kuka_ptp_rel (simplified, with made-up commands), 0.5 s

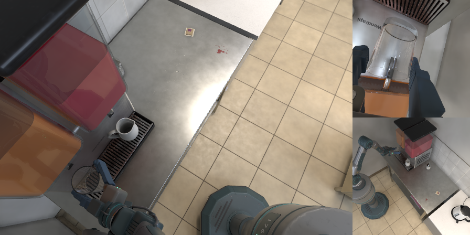R joints -20 44 114 14 -45 -5, 713 201 204, 90 14 -41, -15 99 0, 86. Torso joints 364. Camera 466 51 842, 19 -29 -94, -85 -53 -1

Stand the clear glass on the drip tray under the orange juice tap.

PTP_REL {A1 1.01, A2 1.34, A3 -3.46, A4 -1.05, A5 1.79, A6 0.33}
GRIP(69.9)
